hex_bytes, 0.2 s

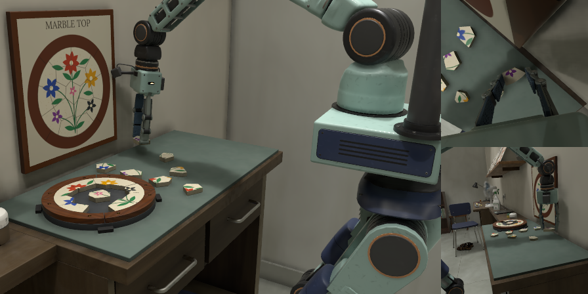R -214 397 1333, -10 99 -4, -45 -1 89, 56. Base. Camera 468, 1 31 95, 100 -4 0

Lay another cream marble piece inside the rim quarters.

88A7107E67D7817952A32800800800
